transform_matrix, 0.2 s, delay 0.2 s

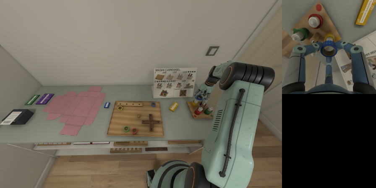R 500 -368 152, 0 0 -100, 95 32 0, 39, tips 0 -27 146, 24 14 146, -24 14 146. Base. Head -8 48. Camera 47 200 766, 67 -9 -74, -13 -99 0
matrix: -0.322 0.947 -0.004 0.500 0.947 0.322 0.003 -0.368 0.004 -0.003 -1.000 0.152; gripper: 0.039; thumb: 0.000 -0.027 0.146; index: 0.024 0.014 0.146; middle: -0.024 0.014 0.146
base: 0.000 0.000 0.000
head: -0.132 0.832

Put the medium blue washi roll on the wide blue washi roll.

matrix: -0.167 0.986 0.000 0.497 0.986 0.167 -0.002 -0.448 -0.002 0.000 -1.000 0.146; gripper: 0.024; thumb: 0.000 -0.016 0.141; index: 0.008 0.005 0.139; middle: -0.010 0.006 0.139
